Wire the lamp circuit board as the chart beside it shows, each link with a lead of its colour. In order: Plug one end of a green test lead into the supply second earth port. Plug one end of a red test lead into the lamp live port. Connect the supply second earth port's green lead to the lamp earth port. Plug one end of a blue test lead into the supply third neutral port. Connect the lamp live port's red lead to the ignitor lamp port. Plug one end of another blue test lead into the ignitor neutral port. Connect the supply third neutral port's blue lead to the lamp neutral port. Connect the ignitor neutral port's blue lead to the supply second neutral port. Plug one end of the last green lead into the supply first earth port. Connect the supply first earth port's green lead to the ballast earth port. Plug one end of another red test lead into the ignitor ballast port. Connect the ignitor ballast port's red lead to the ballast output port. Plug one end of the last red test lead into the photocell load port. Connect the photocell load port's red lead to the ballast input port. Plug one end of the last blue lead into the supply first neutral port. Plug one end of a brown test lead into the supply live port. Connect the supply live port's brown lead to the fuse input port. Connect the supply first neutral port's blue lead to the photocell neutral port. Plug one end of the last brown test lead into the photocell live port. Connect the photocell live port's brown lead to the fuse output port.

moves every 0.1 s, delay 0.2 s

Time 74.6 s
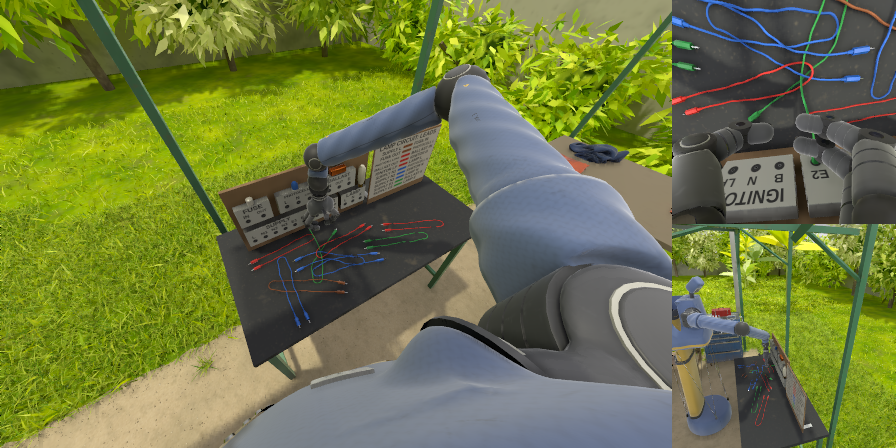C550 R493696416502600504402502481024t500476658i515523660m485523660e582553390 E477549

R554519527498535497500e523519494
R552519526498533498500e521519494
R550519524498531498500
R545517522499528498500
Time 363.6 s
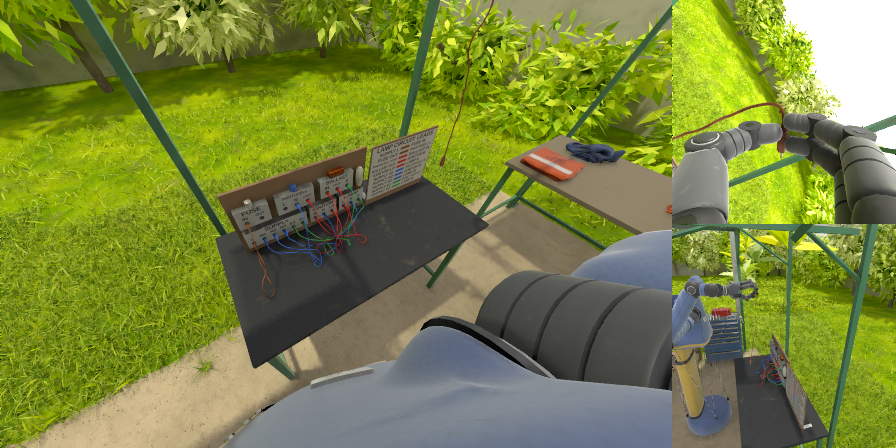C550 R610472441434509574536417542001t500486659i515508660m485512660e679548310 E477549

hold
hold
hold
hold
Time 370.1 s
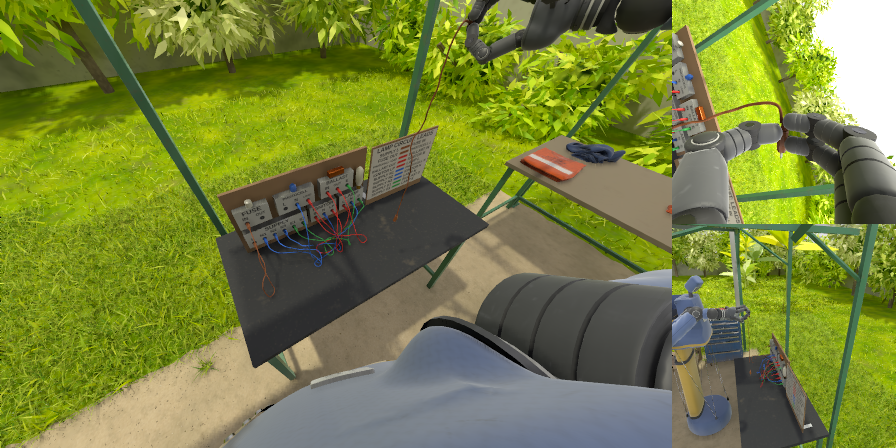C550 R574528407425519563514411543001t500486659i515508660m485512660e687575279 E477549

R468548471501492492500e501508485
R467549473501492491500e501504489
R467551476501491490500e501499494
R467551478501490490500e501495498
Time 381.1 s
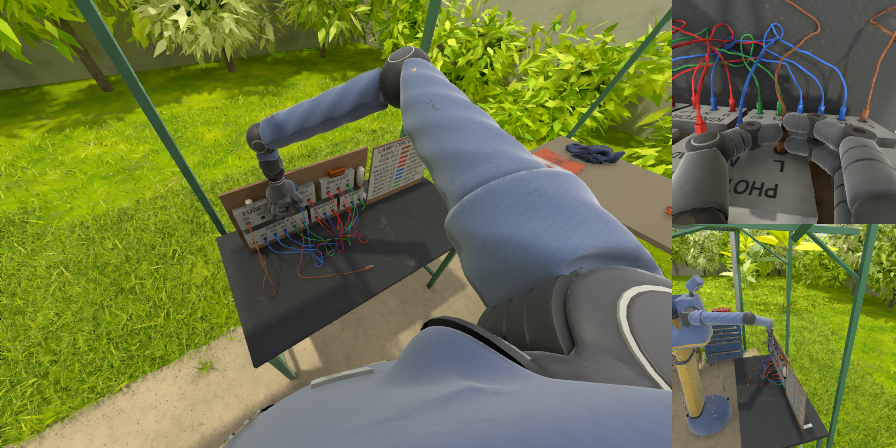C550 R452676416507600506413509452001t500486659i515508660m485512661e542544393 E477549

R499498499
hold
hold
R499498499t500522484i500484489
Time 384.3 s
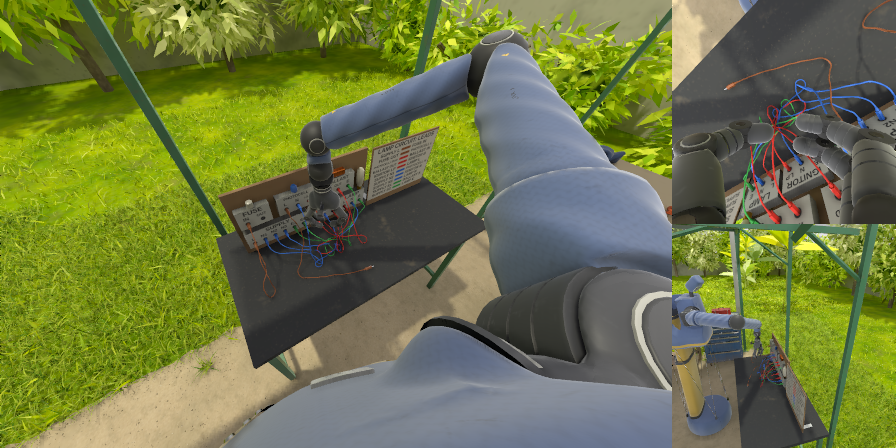C550 R497670390505600500403505525024t500476659i515523660m485522660e591540387 E477549

R539543489500523501500
R541547488500524501500e539531487
R542548488501525501500e540531484
R540547489501525501500e538529483
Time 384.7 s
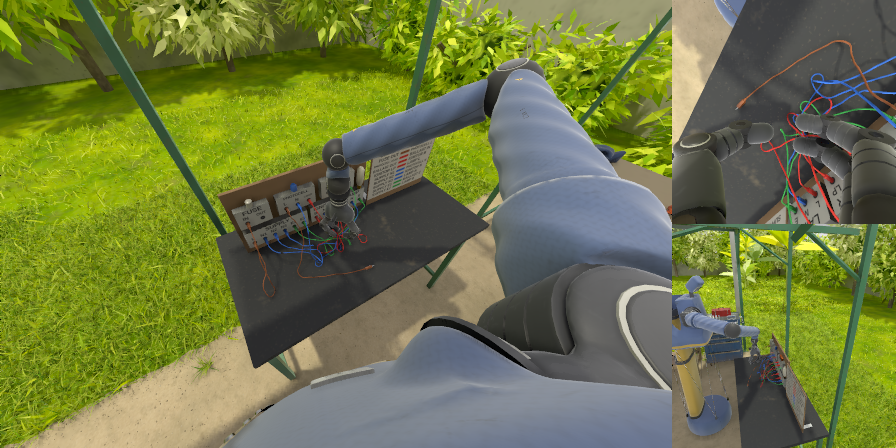C550 R512685386504600499416504554024t500476659i515523660m485522660e606552382 E477549

R539545488501524501500e536527482
R536542489501522501500e532525482
R530536491501519501500e529522483
R524531493501516501500e521519486
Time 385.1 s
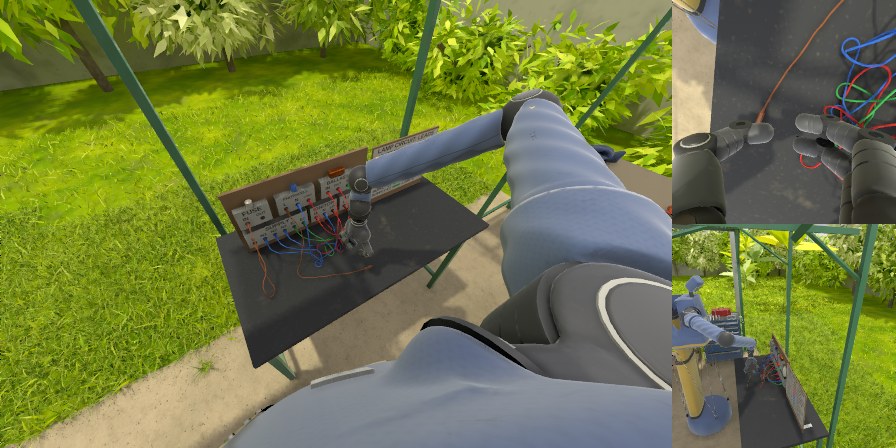C550 R528705382502600499440502580024t500476659i515523660m485522660e619563375 E477549

R516525494501513501500e515514490
R510518496501510501500e510510493
R505511497501506501500
R501506499501504500500
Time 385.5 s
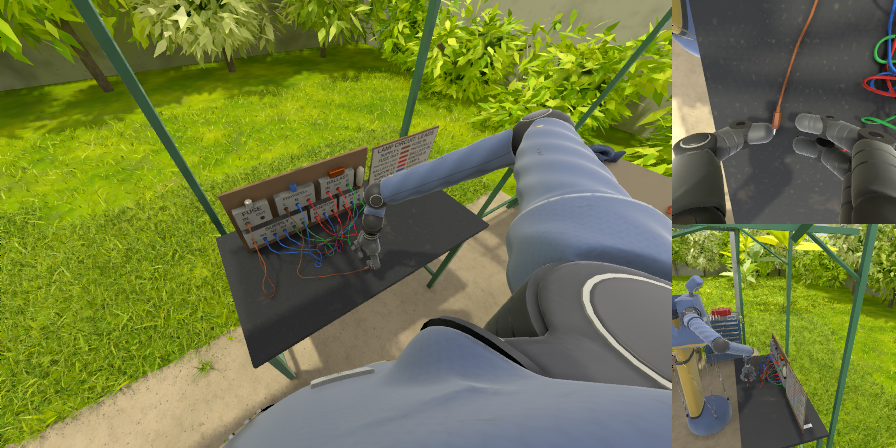C550 R537718380501600500459501591024t500476659i515523660m485522660e625570372 E477549

hold
hold
hold
hold
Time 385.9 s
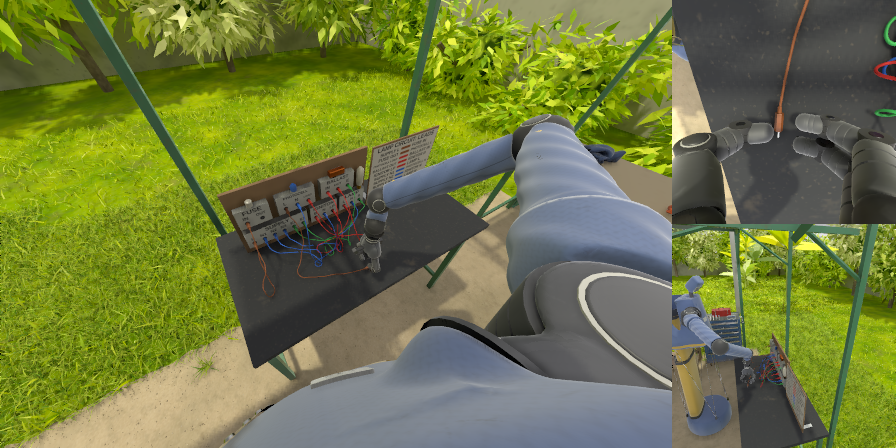C550 R538721379500600500463500593024t500476659i515523660m485522660e625571371 E477549

hold
R498506496
R497512494500501500500
R497517494
R497516495500501501500
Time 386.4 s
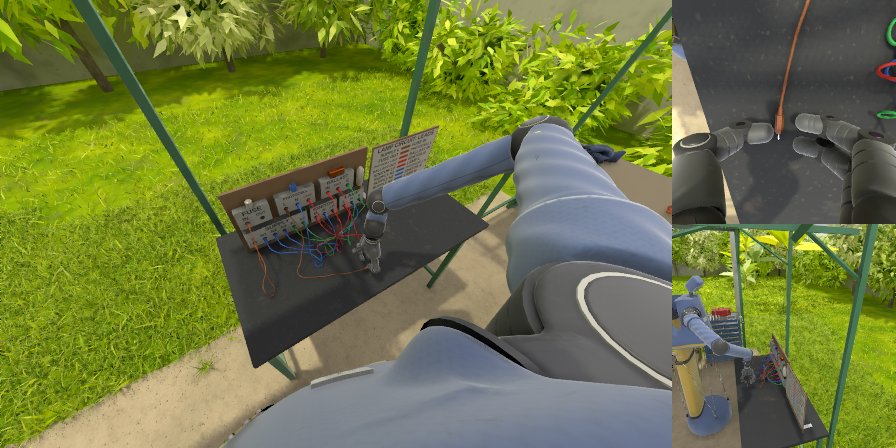C550 R538723378501600500464500593024t500476659i515523660m485522660e624573372 E477549

R498515495
R499512497e496506501
R499506499
R499501499
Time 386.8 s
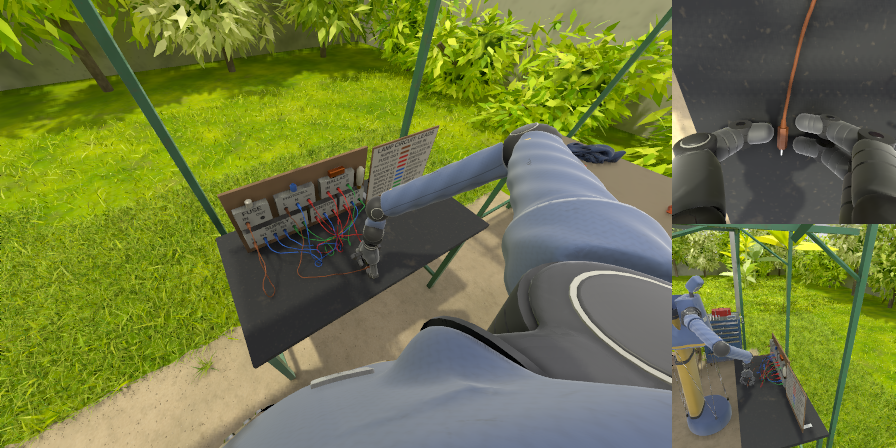C550 R537730377500600500464500593024t500476659i515523660m485522660e622577372 E477549

hold
hold
R500498499t500504500i500495500m500495500
R500496499
Rt500504500i500495500
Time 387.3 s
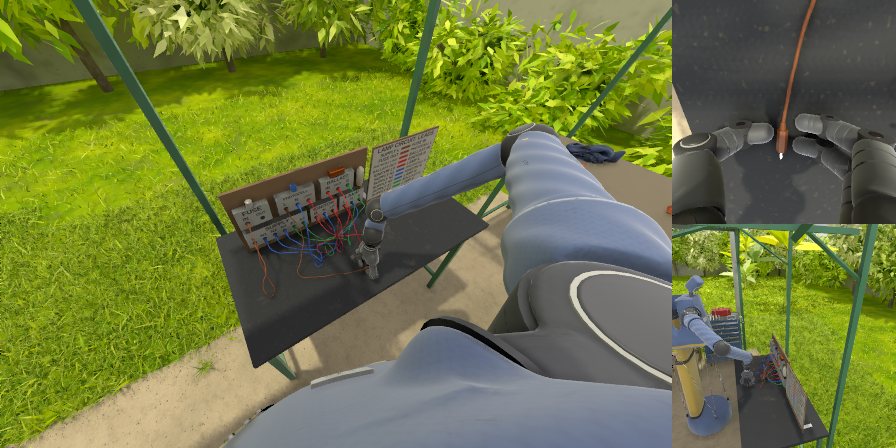C550 R537730378500600500464500593022t500477658i515522660m485521660e622576372 E477549

R499497498t500503500i500495500m500495500
Rt500503500i500495500m500495500
Rt500503500i500495500
Rt500504500i500495500m500495500
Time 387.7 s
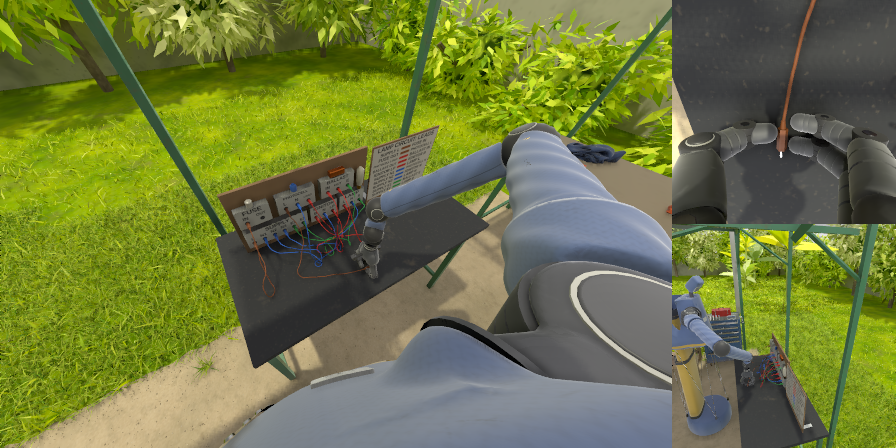C550 R537730377500600500464500593011t500481658i515515660m485515660e622576372 E477549

Rt500504500i500495500m500495500
Rt500504500i500495500m500495500
Rt500503499i500497499m500497499
R500497499t500503498i500497498m500497498
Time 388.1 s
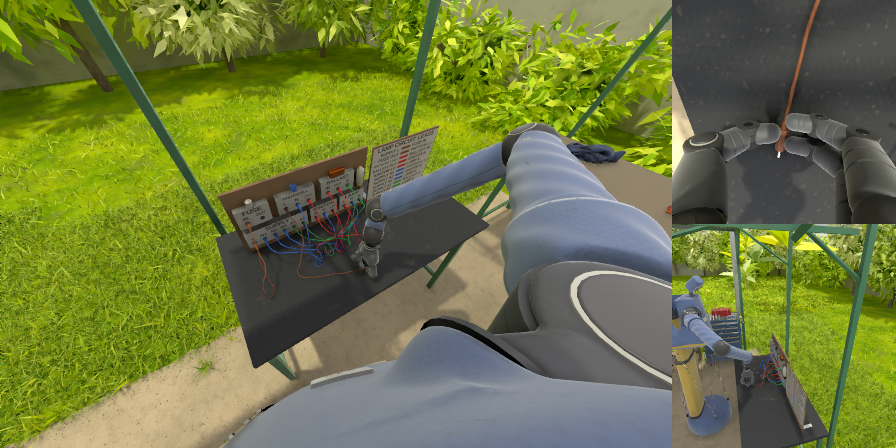C550 R537730377500600500464500593004t500485659i515510661m485511660e622576372 E477549

R500491499t500504498i500497498
R500484499m500497498
R499477499500498500500
R498474499500496499500
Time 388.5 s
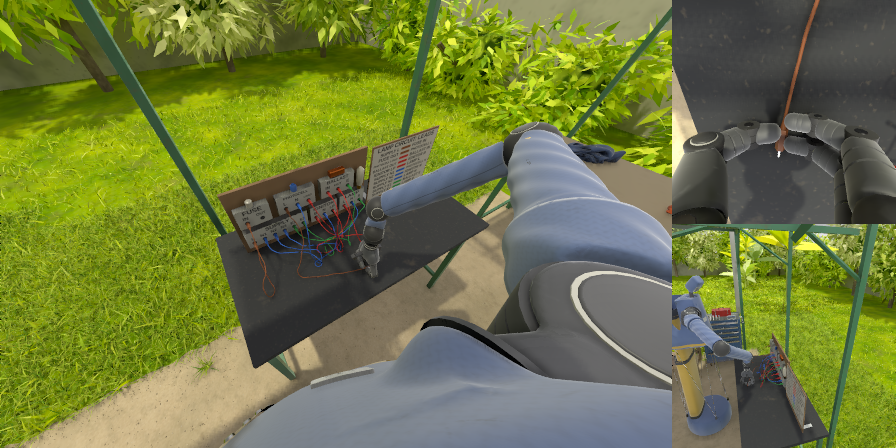C550 R537727377500600500464500593003t500485659i515510660m485511660e623575372 E477549

R494475499500492499500t500505497i500496498m500495498e499486503
R486475499500489499500
R475471500500485499500t500506496i500495497
R465465501500482500500t500507496m500494497
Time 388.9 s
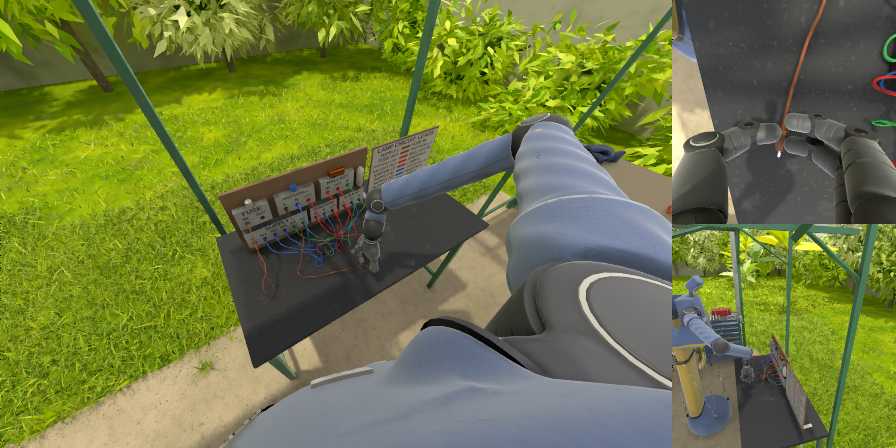C550 R535716377500600500455500589003t500485659i515510660m485511660e623569373 E477549

R457459501500479500500i500494497e469481517
R452456501500477499500m500493497e462475521
R450454501500476499500e458475520
R450455501500476499500t500509495i500493496m500492496e460475518
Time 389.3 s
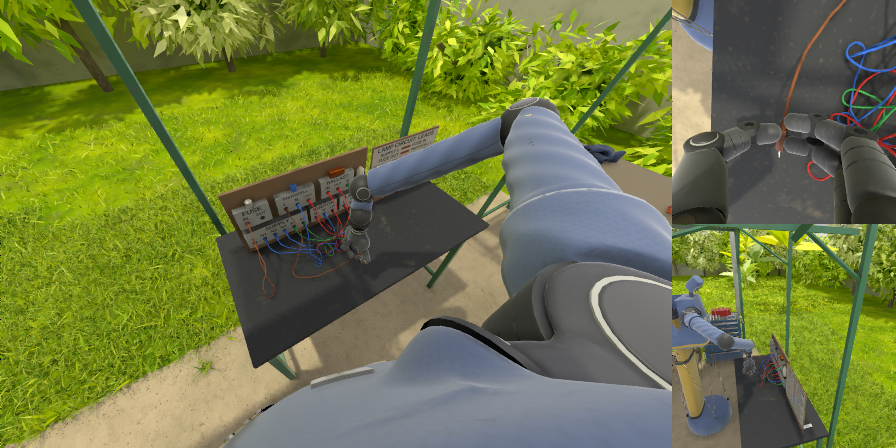C550 R518701379500600501431499572002t500485659i515509660m485511661e611561380 E477549

R450454502501476500500e460474515
R451456501500476500500e459474513
R449455501500475499500t500510494i500492496m500491495e456474512
R447458501500475499500e455474511
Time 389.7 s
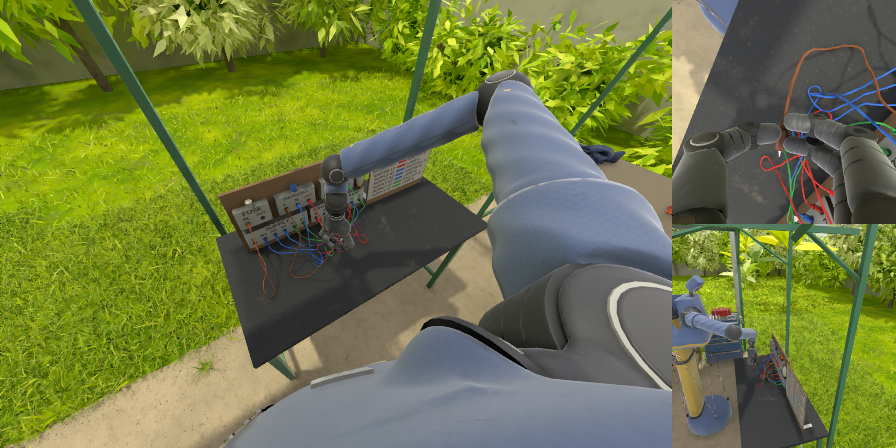C550 R498682380500600501410499544002t500485659i515509660m485511661e594549387 E477549

R443465501501473500500t500511494m500490495e448477509
R439472502501471500500t500512493i500491495e447480508
R437483502501469500500e442489506
R435489503501468500500t500513492i500490494m500489494e441492504
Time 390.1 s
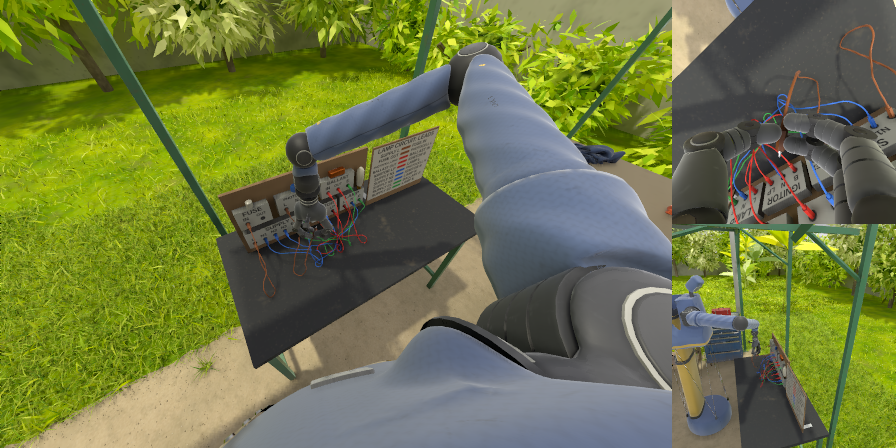C550 R475668382500600502400500506002t500485659i515509660m485511661e572540391 E477549

R438496502500470500500e444495502
R442498503500472501500e447497499
R450501507501477501500t500514491i500489493m500488493
R460506511501483501500
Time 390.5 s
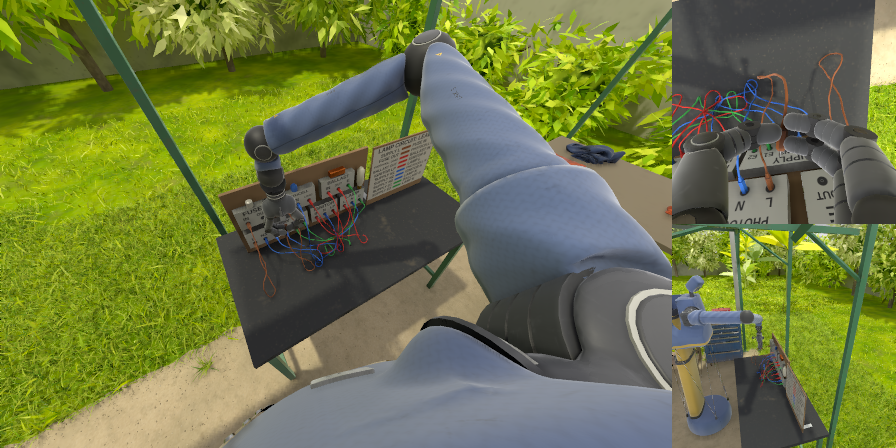C550 R450666384500600501407500463002t500486659i515509660m485511661e548536392 E477549

R471512516501491501500
R480517519501496501500t500515491i500488493m500486493
R486518519
R490515516t500516490i500487493m500486492
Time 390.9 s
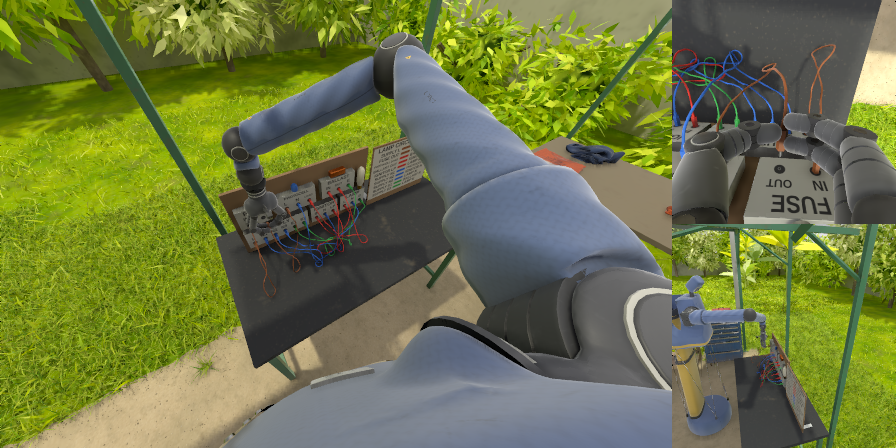C550 R437671391499600502414500448002t500486659i515509660m485511661e535539392 E477549

R494511510
R496505505t500518489i500486492m500485491
Re496500499
Rt500518488i500485491m500484491
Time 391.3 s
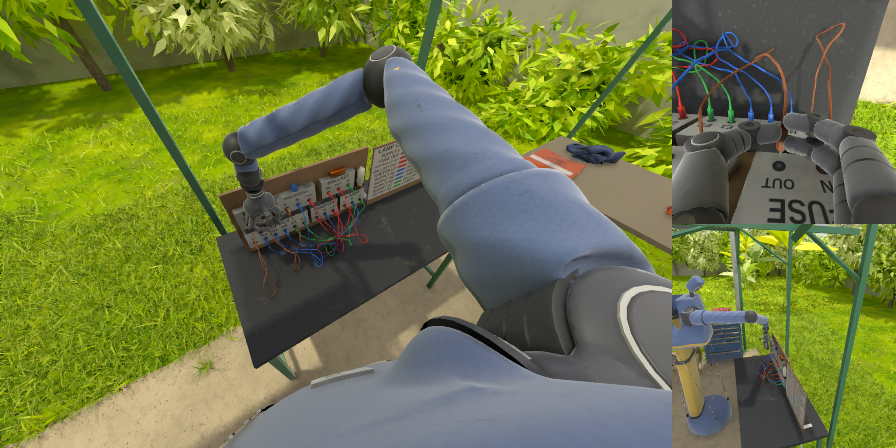C550 R434676396499600502414500448001t500486659i515508661m485511661e532543391 E477549

R500499498t500519487i500485490m500483490
hold
hold
Rt500520486i500484489m500482489
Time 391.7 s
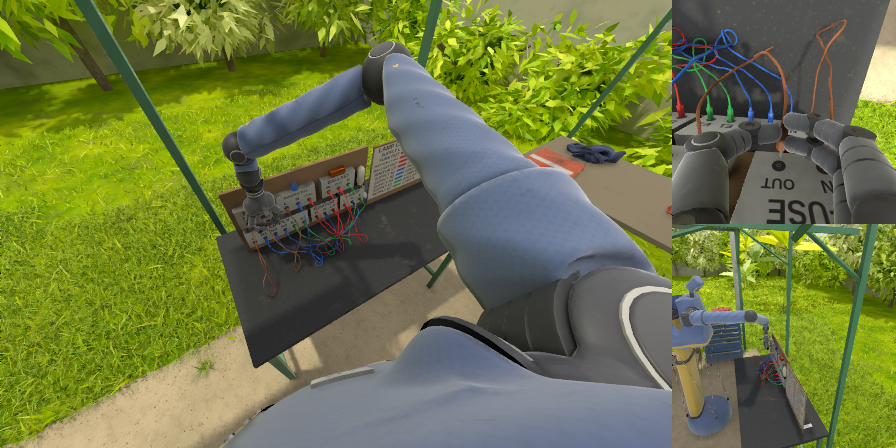C550 R434675396498600502414500448001t500486660i515509661m485511661e532541391 E477549

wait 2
R498498501t500521485i500482488m500481488
R496498504
R495499506t500522484m500480488
R496499506
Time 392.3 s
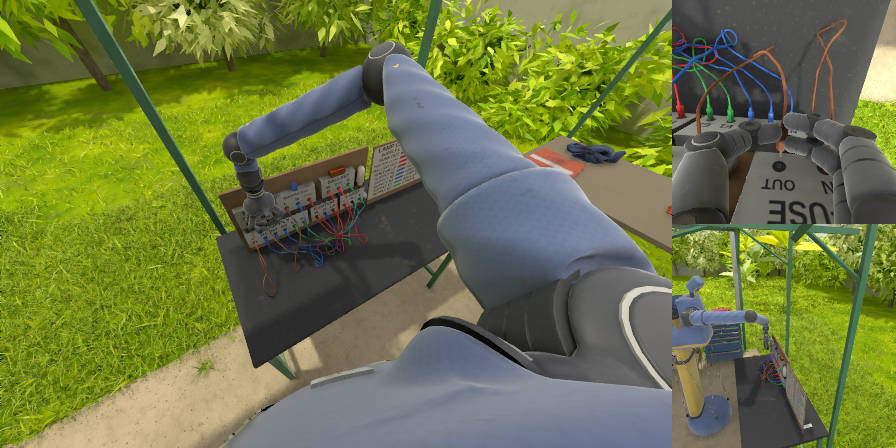C550 R433675397498600502414500448001t500486660i515508661m485511661e531541391 E477549

R496499505
R496498505
R496498504
R497497504
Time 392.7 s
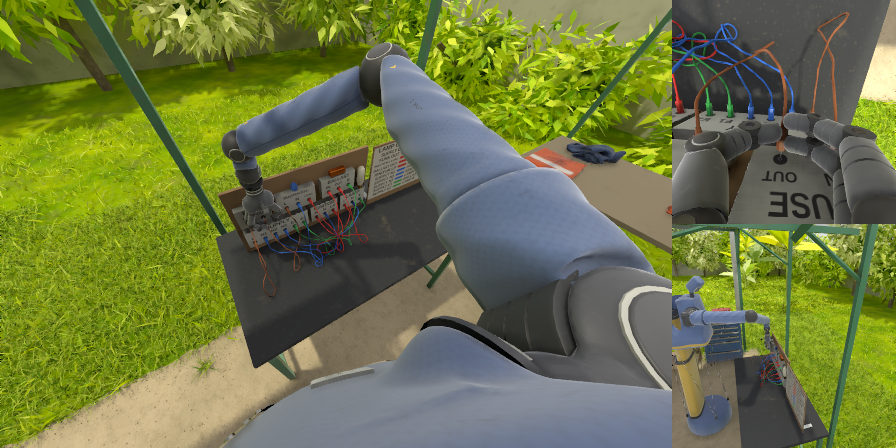C550 R432676399499600502414500448001t500486660i515508661m485511661e530542391 E477549

R497498502
hold
R498498500
hold
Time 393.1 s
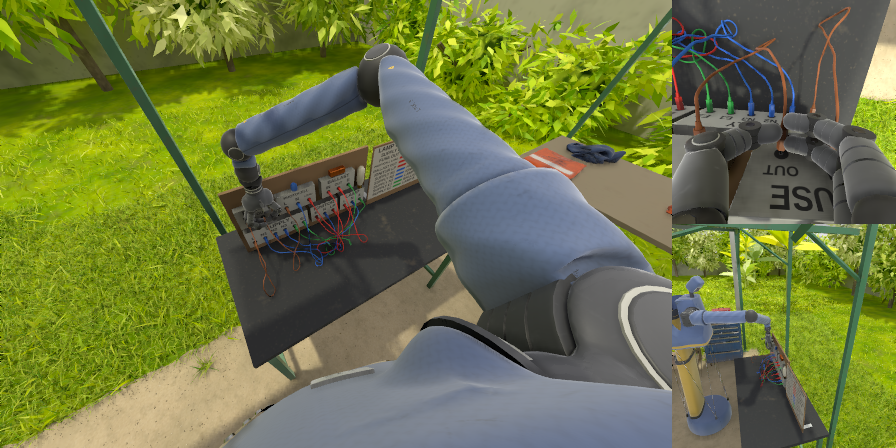C550 R431675401499600502414500448001t500486660i515508661m485511662e529542391 E477549

hold
R497497502
R495496504
R494496507
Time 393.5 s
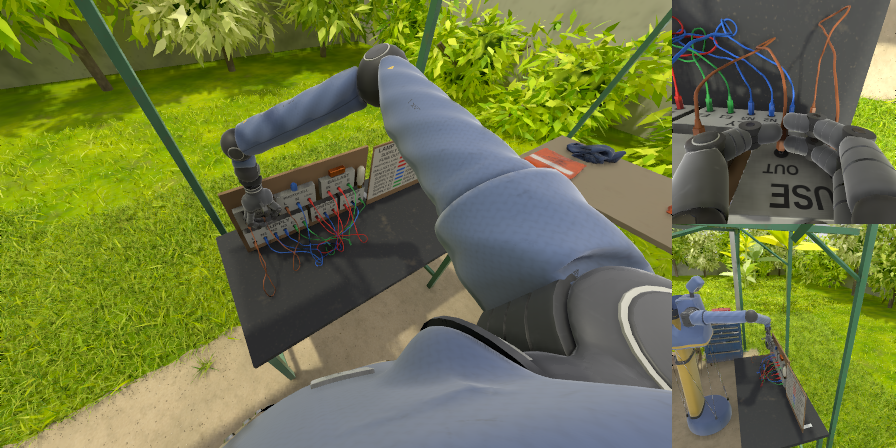C550 R431675401499600502414500448001t500486660i515508661m485511662e529542391 E477549

R493496508
R494496507
R496497504
R497498502t500523483i500481487m500479486
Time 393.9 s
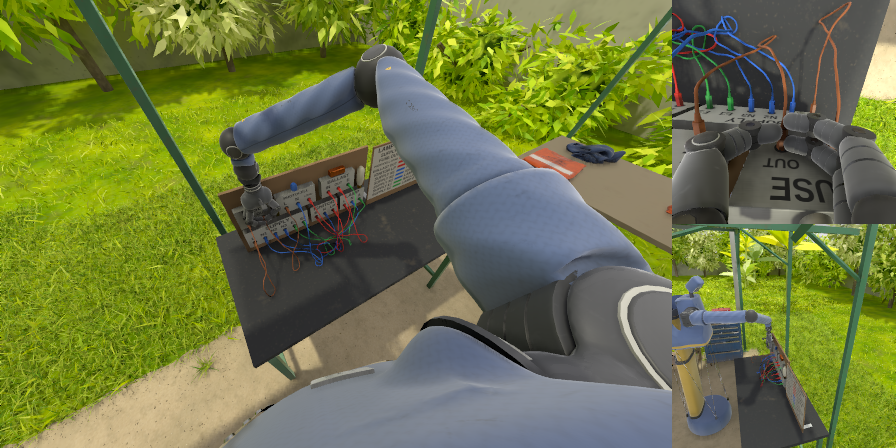C550 R430675403499600502414500448001t500486660i515508661m485511662e527542391 E477549

R498498500
hold
hold
R499498499t500523484i500482488m500480487
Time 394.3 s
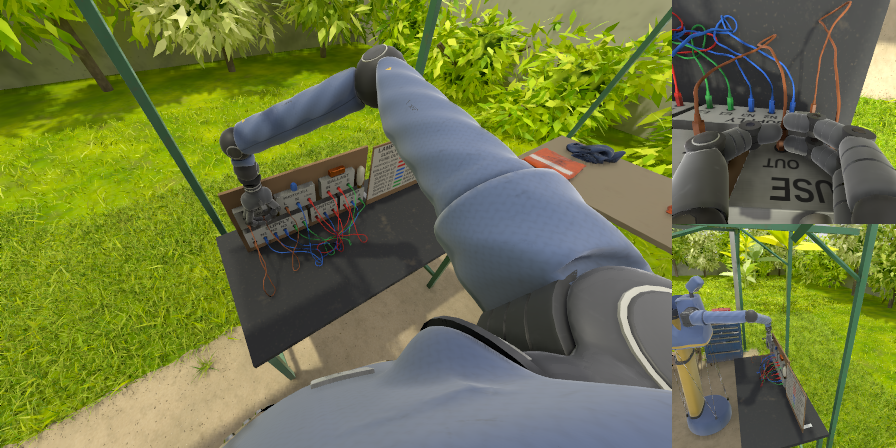C550 R430675403499600502414500449001t500486660i515508661m485511662e528542391 E477549

Rt500516489i500489492m500487491
R499498498t500502496i500503497m500501496
Rt500491500i500513499m500511498
R499498498t500489501i500515500m500512499
Rt500488501m500511500
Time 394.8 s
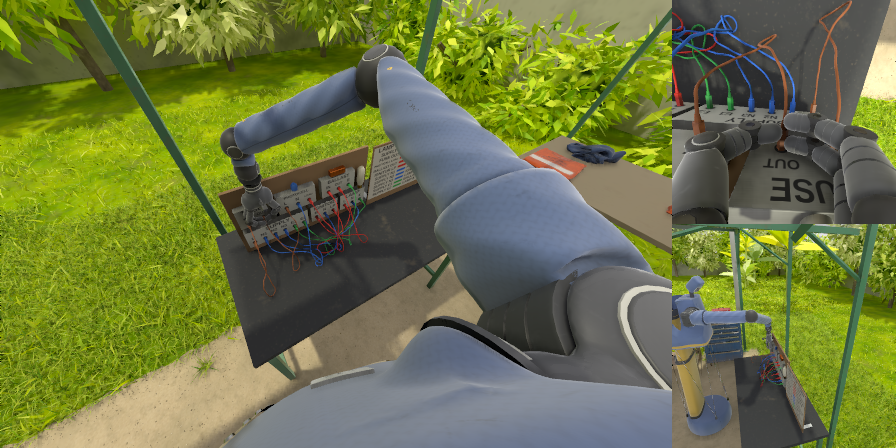C550 R430675403499600502414500449005t500485658i515511659m485513659e528542391 E477549

Rt500495499i500505500m500505500
Rt500499499i500501500m500501500
hold
Rt500501500
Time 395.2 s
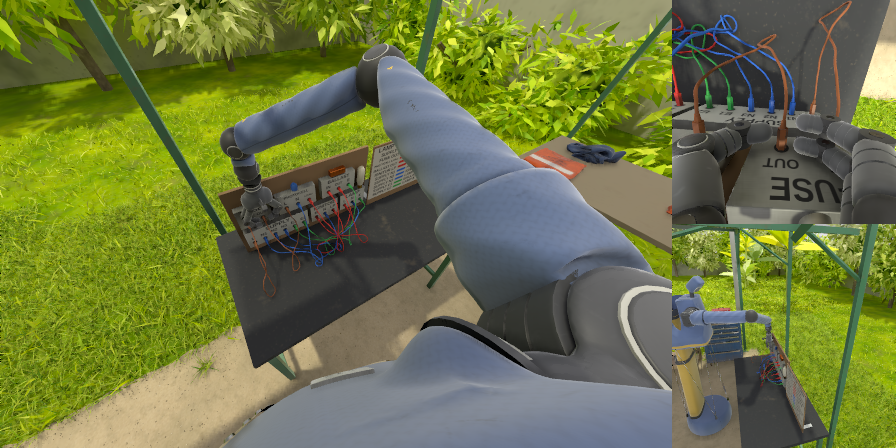C550 R430675403498600502414500448025t500475659i515523660m485523660e528542391 E477549

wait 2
R501492496t500492500i500508500m500508500
R503486492t500486504i500517508m500517508
R508480483t500483512i500517514m500518515e510488501
R514479475t500484516m500512513e513486501
R520478473i500507508m500506508
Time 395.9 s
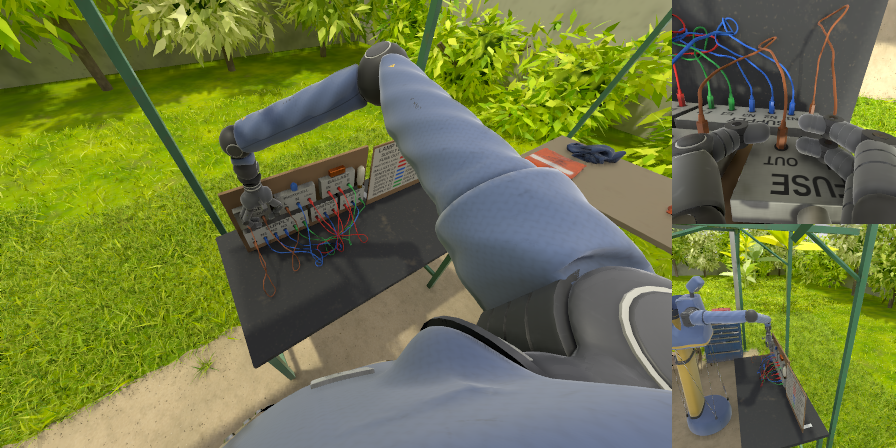C550 R431672401498600503414500448045t500466661i515533665m485533664e531539391 E477549

R524477474501500500500i500505504m500504504
R531469484503500502500t500499501
R536462494505500503500e547476500
R540456504506501504500e553472497
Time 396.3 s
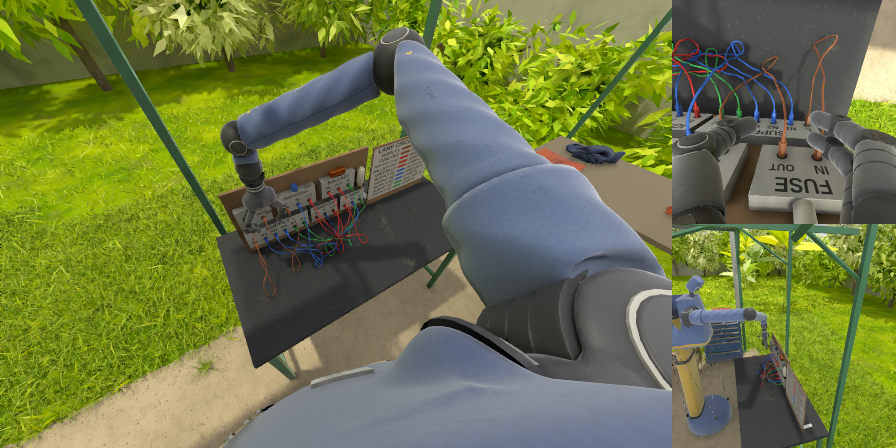C550 R440663391497600504414500448069t500453676i515545676m485544676e543533391 E477549

R540454509507501504500e554472494
R540453512507501504500e558474491
R539453513507501504500e558478489
R537456512507501503500e555480487
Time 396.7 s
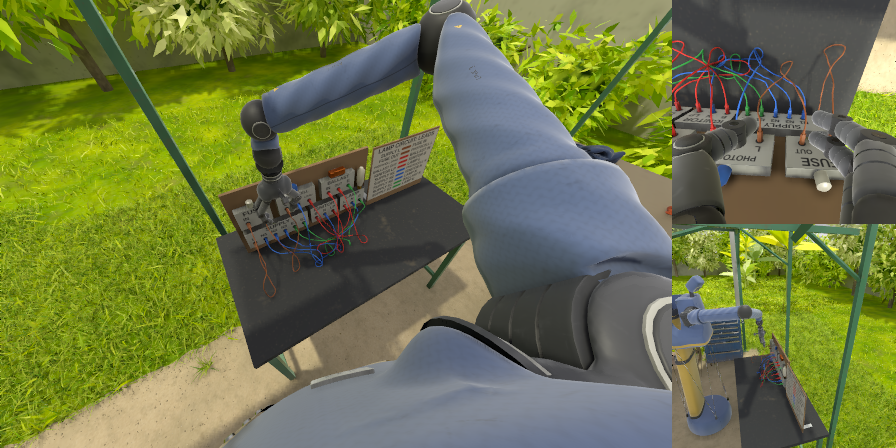C550 R456646393491599514414500449070t500453675i515546676m485545677e566520389 E477549

R535460511507501503500e551483486
R530465509506500503500
R524470508505500502500
R518477505504501501500
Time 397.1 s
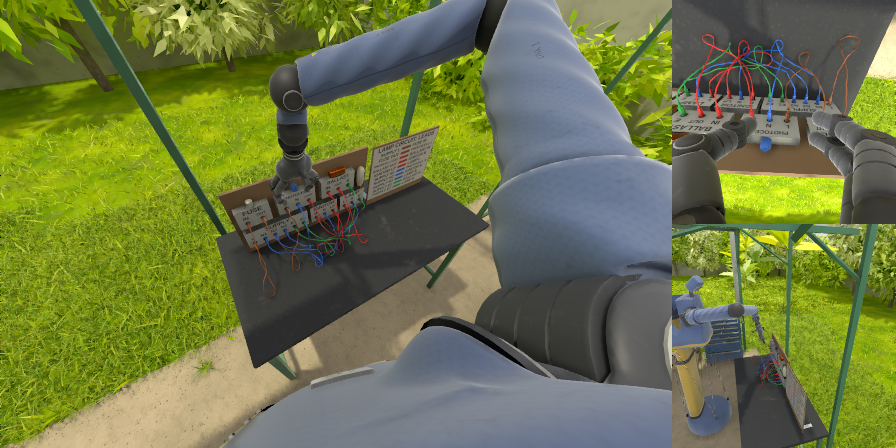C550 R471628399486596525413500450070t500453675i515546676m485545677e587513383 E477549

R513483503503501501500
R508488502
R505492501501500500500
hold
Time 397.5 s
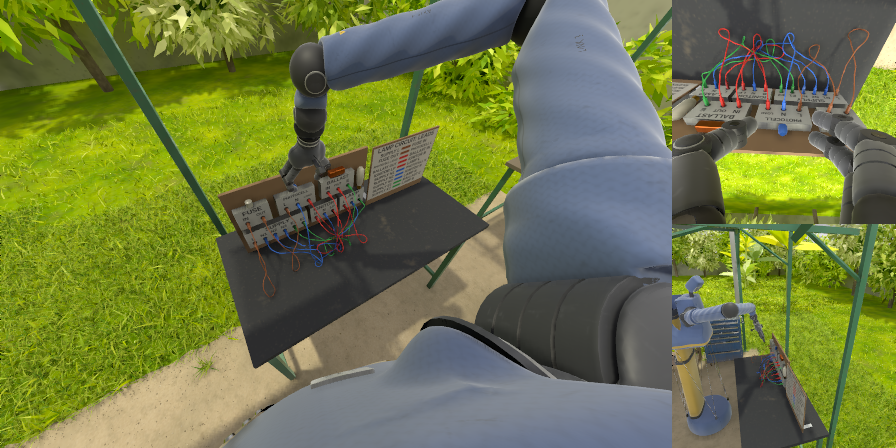C550 R478620401483594529413500451070t500453675i515546676m485545677e596511379 E477549

hold
hold
hold
hold
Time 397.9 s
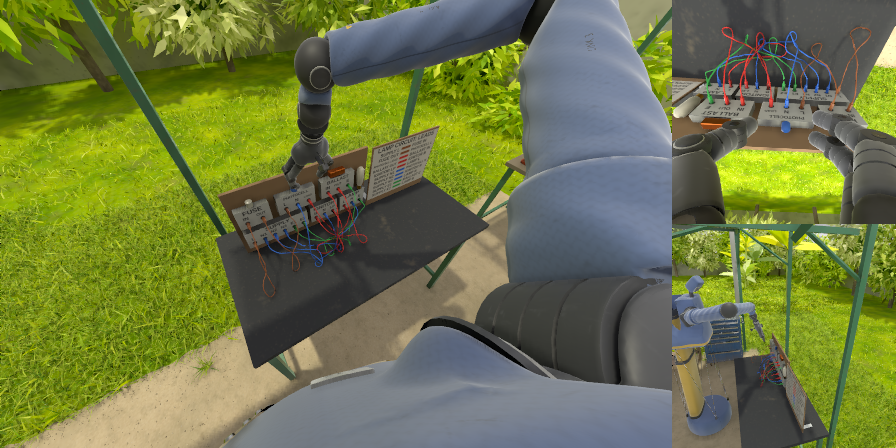C550 R479618402483594530413500451070t500453675i515546676m485545677e596510379 E477549

hold
hold
hold
hold
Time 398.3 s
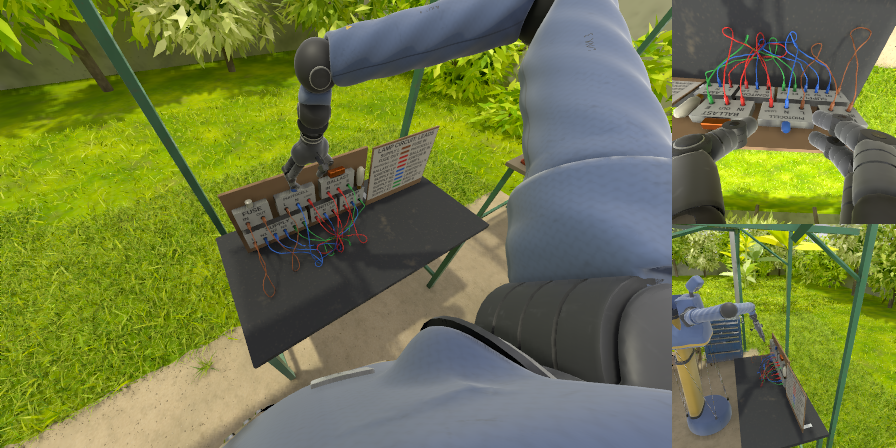C550 R479619402483594530413500451070t500453675i515546676m485545677e596510379 E477549

hold
hold
hold
hold
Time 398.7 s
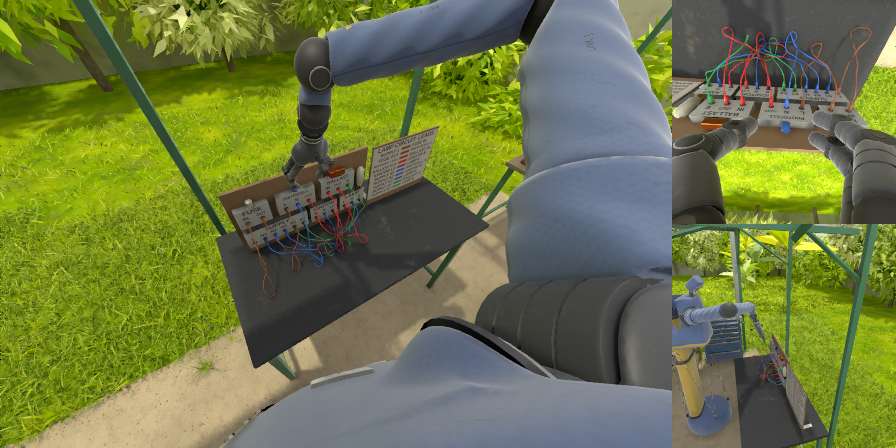C550 R479619402483594530413500451070t500453675i515546676m485545677e596510379 E477549

done
